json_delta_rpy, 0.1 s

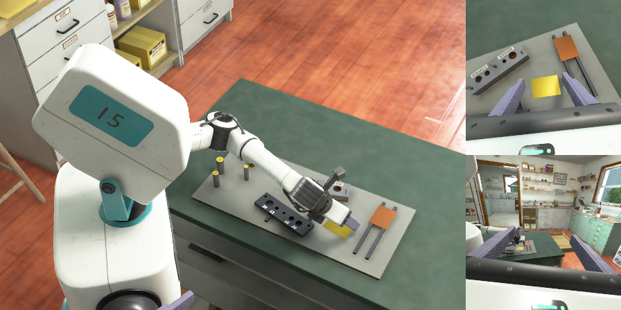R 191 -297 466, 84 54 -7, 53 -84 -8, 128. L 585 213 48, 47 33 -82, 58 -81 0, 86. Base. Camera 161 -837 1363, 10 71 -70, 98 -19 -5

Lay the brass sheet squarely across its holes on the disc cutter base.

{"left": {"position": {"x": -0.1, "y": -0.3, "z": -4.8}}}
